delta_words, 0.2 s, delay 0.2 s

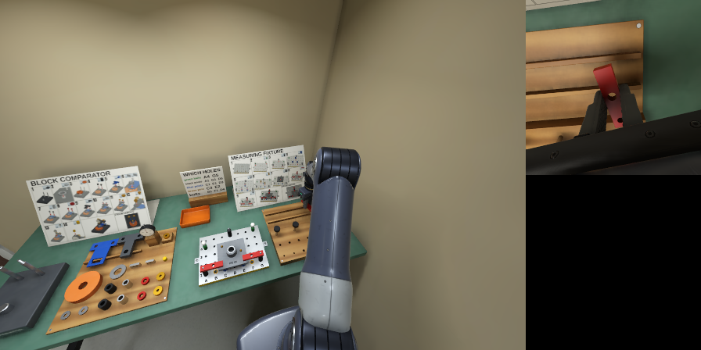R 225 665 607, 1 100 0, 90 -1 45, 19. Base. Camera 707, 0 61 79, 100 0 0

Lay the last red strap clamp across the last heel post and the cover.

R left 73 up 14 near 34 ccw 33 close 19 B500500500
